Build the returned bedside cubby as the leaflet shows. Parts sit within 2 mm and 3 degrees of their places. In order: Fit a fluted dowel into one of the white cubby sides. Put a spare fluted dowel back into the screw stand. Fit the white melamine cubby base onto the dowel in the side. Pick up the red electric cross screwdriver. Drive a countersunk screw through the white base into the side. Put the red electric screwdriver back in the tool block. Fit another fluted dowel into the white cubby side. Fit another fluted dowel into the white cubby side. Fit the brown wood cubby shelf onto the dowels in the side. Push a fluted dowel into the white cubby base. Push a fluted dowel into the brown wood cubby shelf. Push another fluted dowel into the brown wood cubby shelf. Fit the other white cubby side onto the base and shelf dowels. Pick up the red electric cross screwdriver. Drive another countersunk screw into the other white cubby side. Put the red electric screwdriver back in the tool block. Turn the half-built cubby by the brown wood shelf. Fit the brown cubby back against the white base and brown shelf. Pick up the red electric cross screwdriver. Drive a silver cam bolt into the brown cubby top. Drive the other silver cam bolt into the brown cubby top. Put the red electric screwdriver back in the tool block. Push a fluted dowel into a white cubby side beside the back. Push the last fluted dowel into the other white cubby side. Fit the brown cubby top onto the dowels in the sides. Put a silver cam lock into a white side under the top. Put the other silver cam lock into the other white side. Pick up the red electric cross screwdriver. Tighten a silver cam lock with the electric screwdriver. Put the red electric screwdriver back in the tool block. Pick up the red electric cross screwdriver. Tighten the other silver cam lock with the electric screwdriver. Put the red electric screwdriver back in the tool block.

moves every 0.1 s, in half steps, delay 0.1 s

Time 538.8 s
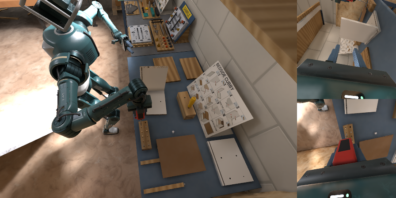C558 R491661330500600498598500519042e425624299 L472670465558500419500600500042e394642563

R500464500
R500448500
R500446500
R501454502e504476505
R500472500e503486503
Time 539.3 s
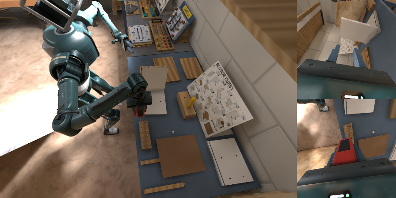C558 R491650330500600499598500519042e427620301 L472670465558500419500600500042e394642563

R500486500e503496501
Re500498500
hold
hold
B501500500
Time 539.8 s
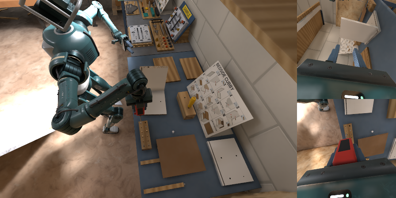C558 R491648330500600499598500519042e427619301 L472670465558500419500600500042e394642563

B510500500
B524500501
B539500501
B548500501
R503498501 B548500501
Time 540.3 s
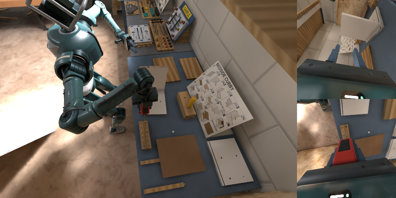C558 R503648332500600499598500519042e442619303 L484669467558500419500600500042e408642565

B540500501
B526500501
hold
hold
hold
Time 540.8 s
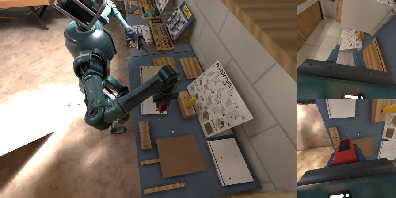C558 R518648334500600498598500519042e454619305 L499670470558500419500600500042e420642566

hold
hold
hold
hold
L500496496503500501497
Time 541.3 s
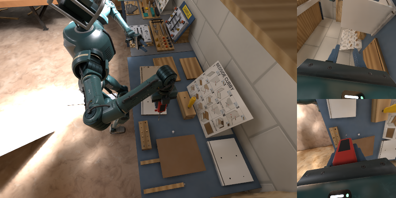C558 R518648334500600498598500519042e454619305 L498670469559500419500600500042e419642566

L503488490505502502497
L504472479514504503500
L506458467522508506500
L507454465521508509500
L508456467520506507500
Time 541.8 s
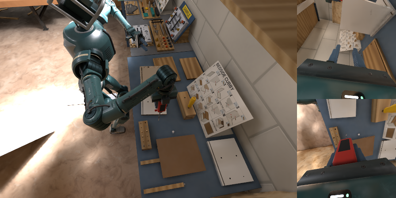C558 R518648334500600498598500519042e454619305 L500663464555512417497599512039e424637566

L505460470519506505500
L508460471519506505500
L508458467523506508500e549406478
L510454461525508509500e551396467
L513452458530510510500e551408460
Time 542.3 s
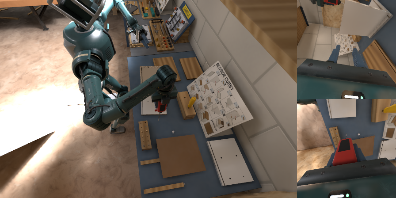C558 R518648334500600498598500519042e454619305 L502651454548534419491594534039e437616561

L513462447537512511500e565422446
L513472435545514515500e579424428
L517488429550514517500
L516500427552516518500
L517506429552516518500
